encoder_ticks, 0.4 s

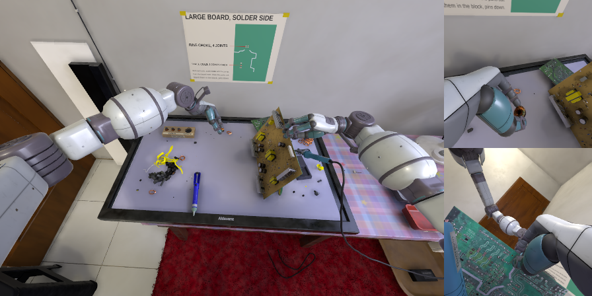R joints 60 48 -31 77 144 -79 -99, 697 -261 806, 8 80 -60, -6 60 80, 0, tips 21 51 152, 29 68 153, 6 70 153. L joints 92 32 -73 80 78 -54 49, 819 10 722, -38 -51 -77, -92 13 36, 13, tips 22 -34 153, 24 -80 155, 8 -56 78. Torso joints 373. Base. Head 0 52. Camera 231 0 1316, 62 0 -78, 0 -100 0
2730,2592,1700,2927,3689,1152,926,0,21,51,152,29,68,153,6,70,153,3095,2417,1215,2953,2932,1433,2604,13,22,-34,153,24,-80,155,8,-56,78,373,0,0,2048,2047,2636

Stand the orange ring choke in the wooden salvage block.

2729,2592,1702,2927,3692,1150,923,0,21,73,143,29,49,145,6,58,146,3098,2436,1217,2925,2936,1461,2369,0,23,-47,150,25,-69,152,8,-56,78,373,0,0,2048,2047,2636
